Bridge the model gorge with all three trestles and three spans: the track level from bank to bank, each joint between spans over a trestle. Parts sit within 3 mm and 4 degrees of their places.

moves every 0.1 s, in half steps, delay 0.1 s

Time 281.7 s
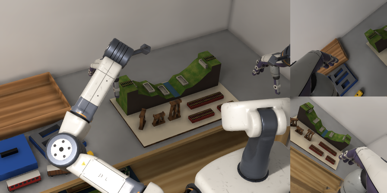C541 R612757569500600500454500589096t515488623i521606624m504606625r487607622l472604602e692754535 L478754559500600500546500411096t515512623i521394624m504394625r487393622l472396602e453749476

hold
B500499504
B500496514
B500492528
B500489541
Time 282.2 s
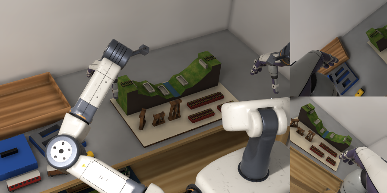C541 R610757570500600500452500588096t515488623i521606624m504606625r487607622l472604602e691754537 L476754556500600500548500412096t515512623i521394624m504394625r487393622l472396602e453749474

B499486554
B499483564
B498480572
B497479577
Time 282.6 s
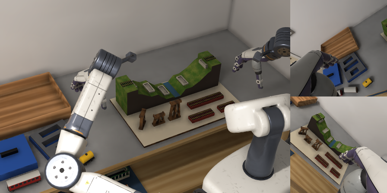C541 R595757575500600500438500579096t515488623i521606624m504606625r487607622l472604602e681754554 L465754541500600500562500421096t515512623i521394624m504394625r487393622l472396602e455749458

B496480579
B495481578
B494483575
B494485568
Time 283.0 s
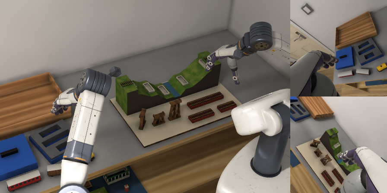C541 R573757578500600500422500563096t515488623i521606624m504606625r487607622l472604602e662754576 L454754515500600500578500437096t515512623i521394624m504394625r487393622l472396602e463749432

B494487559
B494490548
B496493535
B498496522
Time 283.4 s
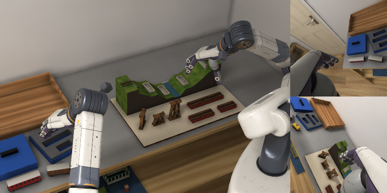C541 R558757574500600500413500550096t515488623i521606624m504606625r487607622l472604602e645754588 L451754493500600500587500450096t515512623i521394624m504394625r487393622l472396602e473749411

hold
hold
hold
hold
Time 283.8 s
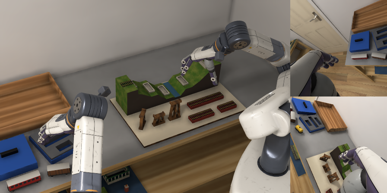C541 R555757574500600500412500547096t515488623i521606624m504606625r487607622l472604602e640754590 L450754490500600500588500453096t515512623i521394624m504394625r487393622l472396602e476749407

hold
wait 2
Rr500497501
Ri501500500m501500500r500476499l501488505
Ri502500500m502500500r501442481l504457504
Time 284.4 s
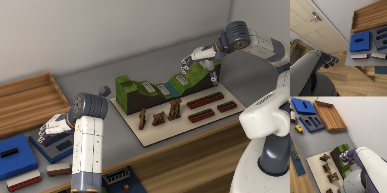C541 R555757574500600500412500547096t515488623i521606624m504606625r487605622l472604602e640754590 L450754490500600500588500453096t515512623i521394624m504394625r487393622l472396602e476749407

Rr502439455l507437481
Ri502500500r503461449l506449456
Rl503476456
Rl500498475
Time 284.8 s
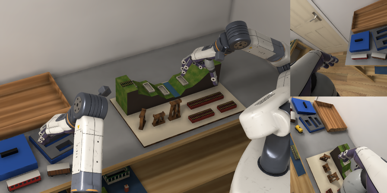C541 R555757574500600500412500547096t515488623i523605624m506606625r490540576l479538576e640754590 L450754490500600500588500453096t515512623i521394624m504394625r487393622l472396602e476749407

Rl500501494
R500502502500502500500t500501500m500499500r500500496l500501497
R497508508500510500500
R496516515500522500500t500502501i500498501
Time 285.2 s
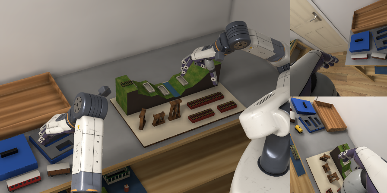C541 R555757574500600500412500548096t515488623i524605624m506606625r490540567l478539561e640754590 L450754490500600500588500453096t515512623i521394624m504394625r487393622l472396602e476749407

R492524521500532500500m500498500
R491528527500540500500t500502501i500497501m500497500
R489530529500542500500
R491532529500542500500t500504501i499500500m501500500
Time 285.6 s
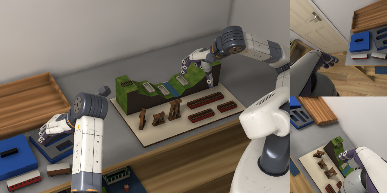C541 R554761578500600500425500566096t515490624i524603625m506603625r490540566l478539560e639754591 L450754490500600500588500453096t515512623i521394624m504394625r487393622l472396602e476749407

R489532529500544500500t500508502i500498501m500498501r500500499l501500499
R492532531500544500500t500502500i500498500m500499500r500501500
R490532531502544500500t500507501i500496501m500495500r500500499
R489532529502542500500t500499499i500497499r500500501
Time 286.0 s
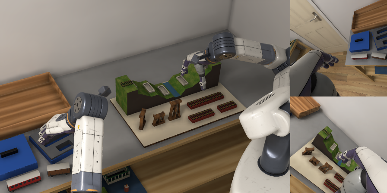C541 R552767584500600499447500585090t515496625i524600626m506602626r490540565l479539559e636754592 L450754490500600500588500453096t515512623i521394624m504394625r487393622l472396602e476749407

R489532529500542500500t500506501i500497501r499500500
R491532529500542500500t500498499i500501499r499500500
R491532529500544500500t500503500i500499500m500498500
R491534529500544500500t500497499i500502499m500499500r500500501
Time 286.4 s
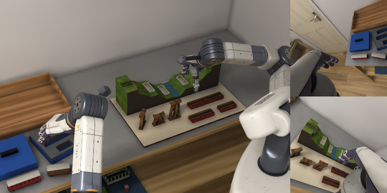C541 R550774590500600500472500596085t515499625i524598626m506598625r490540566l479539559e631754593 L450754490500600500588500453096t515512623i521394624m504394625r487393622l472396602e476749407

R489534529500544500500t500502500i500499500m500498500r501500500e470492504
R492534531502544498500t500511501i500495501m500494500r500501498l500500498e476482503
R491532529502542500500t500502500i500495500m500497500r500501500l500500501e478476501
R491532529500542500500t500507500i500496500m500496500r500500499l500500499e474474499
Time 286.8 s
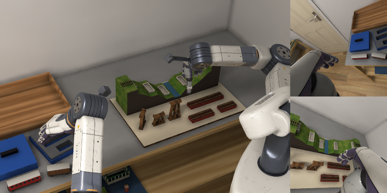C541 R548780596500600500501500600076t515504625i523595626m506594625r490540565l479539558e626753594 L450754490500600500588500453096t515512623i521394624m504394625r487393622l472396602e476749407

R489534529500542500500t500495499i500502499m500499500r500500501l500500501e472476499
R489534529500544500500t500499500i500501500m500498500e470476500
R489536529500544500500t500506500i500496500m500495500r500500499l500500499e468480500
R491536529500544500500t500502500i500496500m500497500r500500501l501500501e468486500
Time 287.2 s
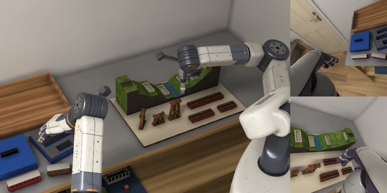C541 R547787601500600500529500596076t515502625i524595626m506592625r490540565l478539559e621749594 L450754490500600500588500453096t515512623i521394624m504394625r487393622l472396602e476749407

R492536531500542500500e466492500
R491538529500542500500t500501500i500499500m500497500r500500501l501500501e464490498
R489538529500542500500t500498500m500499500e461484497
R489538529500542500500t500503500i500498500m500498500e461478495
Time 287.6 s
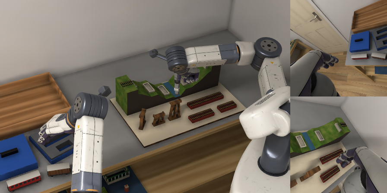C541 R545794607500600499555501584068t515506625i523590626m506588625r490540566l479539560e614746594 L450754490500600500588500453096t515512623i521394624m504394625r487393622l472396602e476749407

R489540529500544500500t500498500i501500500e457476493
R491542529500544500500t500502500i500496500m500498500e455484493
R491546529502542500500i500496500
R491550529502540500500m500498500
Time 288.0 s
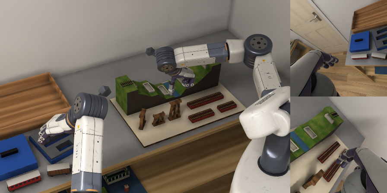C541 R543801612500600500577500564066t515506625i524588626m506586625r490540566l479539560e606742593 L450754490500600500588500453096t515512623i521394624m504394625r487393622l472396602e476749407

R493552525500534500500t500502500i500497500
R494550519500526500500i500499500m500498500
R497540508t500498500m500499500
R498530502t500503500i500498500m500497500
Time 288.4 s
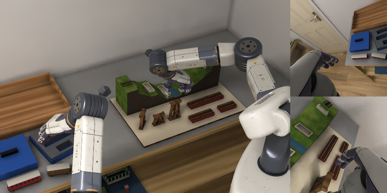C541 R542811617500600500588500547062t515508625i524585626m506584626r490540566l479539560e599746592 L450754490500600500588500453096t515512623i521394624m504394625r487393622l472396602e476749407

Rt500498500i500499500m500501500
R500506500t500502500i500498500m500498500
Rt500498500i500501500m500501500
Rt500503500i500498500m500498500
Rt500510499i500495500m500496499r500500497l500500498
R502506498t501514499i500493500m500493499l500500497
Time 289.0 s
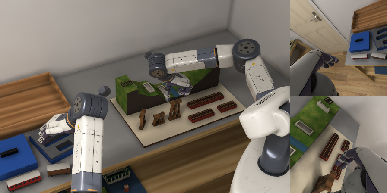C541 R542814617500600500588500547060t515508625i524584626m506583626r490540566l479539560e598747593 L450754490500600500588500453096t515512623i521394624m504394625r487393622l472396602e476749407

R502516498500502500500t500500499i500501500m500501500r500500501l500500501
R502524498r500500502l500500502
R500528500t499495500i500502499m500502500l500500502
R500524500t500497500i500501500m500501500
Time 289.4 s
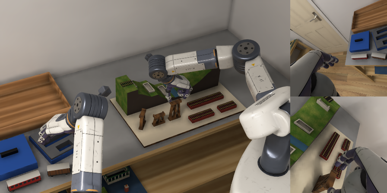C541 R542817617500600500589500546052t515514624i524581626m506581625r490540565l479539559e598748593 L450754490500600500588500453096t515512623i521394624m504394625r487393622l472396602e476749407

R500522500
R500514500
hold
hold
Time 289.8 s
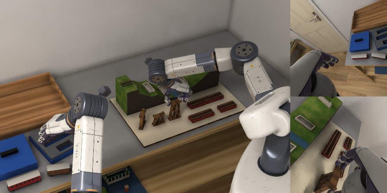C541 R542821617500600500589500546056t515512624i524582626m506582625r490540566l479539560e597750593 L450754490500600500588500453096t515512623i521394624m504394625r487393622l472396602e476749407

R500500500t500503500i500498500m500498500
Rt500513500i500488500m500488500
hold
Rt500502500i500499500m500499500
Rt500507499i500500499m500500499r500500499l500500499
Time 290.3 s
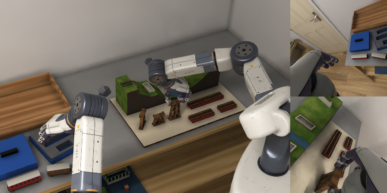C541 R542821617500600500589500546044t515516625i524575626m506576626r490540566l479539560e597750593 L450754490500600500588500453096t515512623i521394624m504394625r487393622l472396602e476749407

Rt501513498i499498499m500498498r500500497l501500497
Rt501515498i499494499m500494498
Rt501514498i499492499m500492498r500500497
Rr500500497l501500497
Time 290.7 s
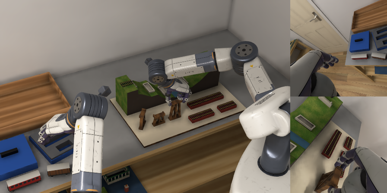C541 R542821617500600500589500546044t515519624i524577625m506577625r490540563l479539557e597750593 L450754490500600500588500453096t515512623i521394624m504394625r487393622l472396602e476749407

hold
Rr500500497
Rr500500497l500500498
R500496500
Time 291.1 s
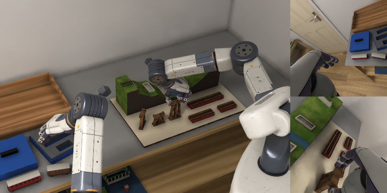C541 R542821617500600500589500546044t515518624i524577625m506577625r490540560l479539554e597750593 L450754490500600500588500453096t515512623i521394624m504394625r487393622l472396602e476749407

R498480502500498500500
R497464506500492500500r500501498l500501499
R496452517500480500500
R493452525500470500500
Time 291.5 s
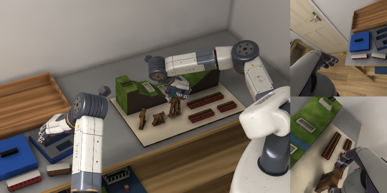C541 R542817618500600500587500549043t515518624i524577625m506577625r490540558l479540553e598749593 L450754490500600500588500453096t515512623i521394624m504394625r487393622l472396602e476749407

R492460531500462500500r499501499l500501499
R490470533500460500500
R490476535500458500500
R490480535500458500500r500502499l500501499
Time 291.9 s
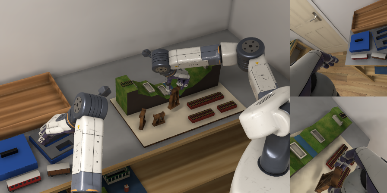C541 R540809623500600500573500568043t515518624i524577625m506577625r490541557l478541552e601746593 L450754490500600500588500453096t515512623i521394624m504394625r487393622l472396602e476749407

R490484535500458500500
R490486535500460500500
R490486535500460500500
R490488535502458502500e526494501
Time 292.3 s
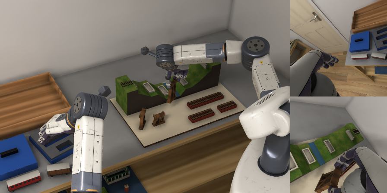C541 R538806630500600499552500586043t515518624i524577625m506577625r490543556l478542551e605745593 L450754490500600500588500453096t515512623i521394624m504394625r487393622l472396602e476749407

R490490535502458502500
R492490535500458502500
R492490535500460500500
R490492535500460500500
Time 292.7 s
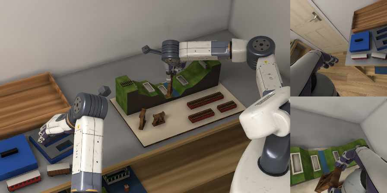C541 R536804637500600500526500597043t515518624i524577625m506577625r490543556l478542551e610745593 L450754490500600500588500453096t515512623i521394624m504394625r487393622l472396602e476749407

R490492535502458500500
R490494535500458502500
R492494535500458502500
R490498535500460502500
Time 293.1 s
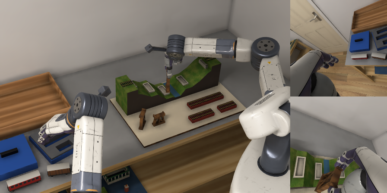C541 R534803644500600500499500600043t515518624i524577625m506577625r490543556l478542551e614746594 L450754490500600500588500453096t515512623i521394624m504394625r487393622l472396602e476749407

R490500535502460500500
R490506535500460500500
R490512533500458500500
R490520531500460502500
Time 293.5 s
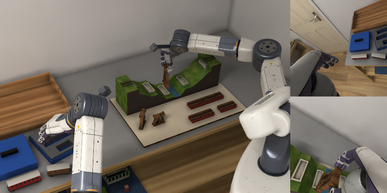C541 R533803650501600500473501596043t515518624i524577625m506577625r490543556l478542551e616748594 L450754490500600500588500453096t515512623i521394624m504394625r487393622l472396602e476749407

R493530527500468502500
R496538519500480502500
R497538508500490500500
R498528502
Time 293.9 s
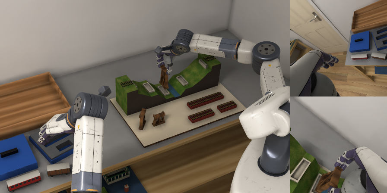C541 R531809655500600500455500589043t515518624i524577625m506577625r490543556l478542551e616751594 L450754490500600500588500453096t515512623i521394624m504394625r487393622l472396602e476749407

R500516500
hold
hold
hold
R500504500
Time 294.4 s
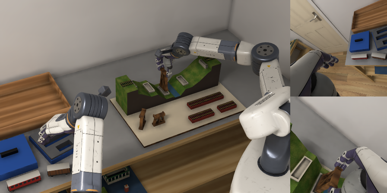C541 R531812655500600500454500589043t515518624i524577625m506577625r490543556l478542551e615752595 L450754490500600500588500453096t515512623i521394624m504394625r487393622l472396602e476749407

R500510500
R500512500500498500500
R500512500
R500510500
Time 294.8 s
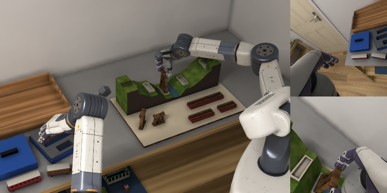C541 R531814655500600500454500589043t515518624i524577625m506577625r490543556l478542551e615753595 L450754490500600500588500453096t515512623i521394624m504394625r487393622l472396602e476749407

R500510500
R500510500e496498500
R500508500e500494498
R500504500
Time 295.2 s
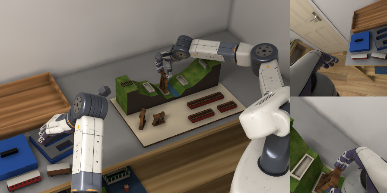C541 R531816655500600500453501588043t515518624i524577625m506577625r490543556l478542551e615753595 L450754490500600500588500453096t515512623i521394624m504394625r487393622l472396602e476749407

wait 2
Rt500507499i500496500m500496500
Rt501500500i500499500m500499500
Rt500498500i500502500m500502500
Rt500496500i500504500m500504500
R500502500t500494500i500506500m500506500r500499502l500499501
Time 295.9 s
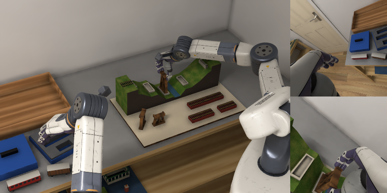C541 R531816655500600500453500588047t516516625i524578626m506578625r490543556l478542551e615752595 L450754490500600500588500453096t515512623i521394624m504394625r487393622l472396602e476749407

Ri500504500r500497503l501497503
Rt500497500m500501500r500499505l501498505
Rr500499503
R498490498500502500500r500501505l500500502
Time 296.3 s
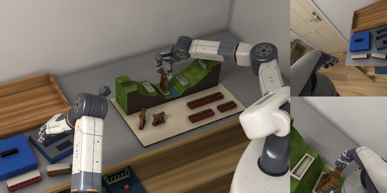C541 R531816655500600500453500588057t515511625i524583626m506582625r490541560l479539554e615752595 L450754490500600500588500453096t515512623i521394624m504394625r487393622l472396602e476749407

R497472494r500499505l500501503
R489458477500510500500m500501500r500499505
R478454450500520500500l500500503
R465462424500532500500
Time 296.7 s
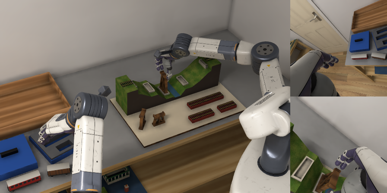C541 R530811653500600500457500590057t515511624i524583626m506582625r490540565l478540558e615751595 L450754490500600500588500453096t515512623i521394624m504394625r487393622l472396602e476749407

R457476408500538500500
R454492401500544500500t500499500i500501500m500501500
R454504399500544500500l501500501
R453510397500544498500m500501500e424474487
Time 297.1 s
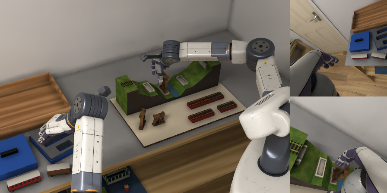C541 R522807636499600500481500598057t515511625i524583626m506583625r490540566l478539559e610747594 L450754490500600500588500453096t515512623i521394624m504394625r487393622l472396602e476749407

R454514399500544498500
R454518399500544498500t500499500i500501500m500501500
R454526399498542500500
R459534412498536500500
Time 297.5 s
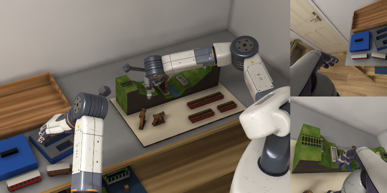C541 R513810616500600501510499599059t515510625i524584626m506584625r490540566l479539560e595743591 L450754490500600500588500453096t515512623i521394624m504394625r487393622l472396602e476749407

R470540435498528500500
R483540462500518498500
R494536483
R498526496
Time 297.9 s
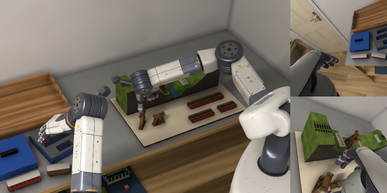C541 R508817605500600500527500596060t515510625i524584626m506584625r490540566l479539560e582745587 L450754490500600500588500453096t515512623i521394624m504394625r487393622l472396602e476749407

R500514500
hold
hold
R500508500
R500518500t500501500
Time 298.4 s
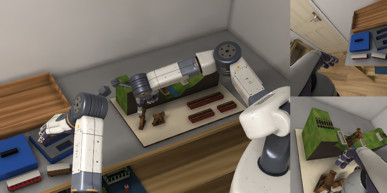C541 R508819605500600500527500596060t515510625i524584626m506584625r490540566l479539560e581747587 L450754490500600500588500453096t515512623i521394624m504394625r487393622l472396602e476749407

R500528500t500506500i500498500m500497500r500500499l500500499
R500528500t500502500m500498500r499500500l500499500
R500526500t500504500m500498500r500500499
R500520500t500499500r500500501
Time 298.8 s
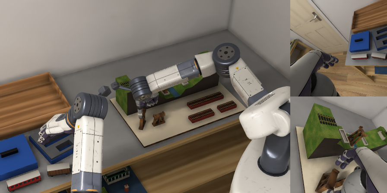C541 R508824605500600500527500596055t515513625i524583626m506582625r490540566l479539559e580749587 L450754490500600500588500453096t515512623i521394624m504394625r487393622l472396602e476749407

R500512500
hold
hold
Rt500506500i500494500m500494500
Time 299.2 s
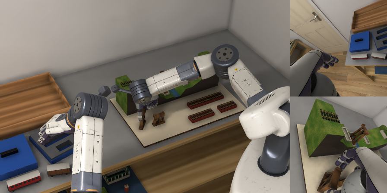C541 R508826605500600500527500596055t515512625i524582626m506582625r490540567l479539560e579750587 L450754490500600500588500453096t515512623i521394624m504394625r487393622l472396602e476749407

Rt500512500i500488500m500488500
Ri500488500
Rt500504499i500499499m500499499r500500499l500501499
Rt501510498i499499499m500499498r500500497l500501498
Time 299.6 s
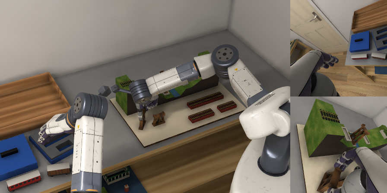C541 R508826605500600500527500596044t515516625i524575626m506575626r490540567l479539560e579750587 L450754490500600500588500453096t515512623i521394624m504394625r487393622l472396602e476749407

Rt501516497i499497499m500496498l501500497
Rt501514497i499495499r500500497l501500497
Rt500514498i499492499m500492499r500500497
Ri499491499m499491498r500500497l501500497
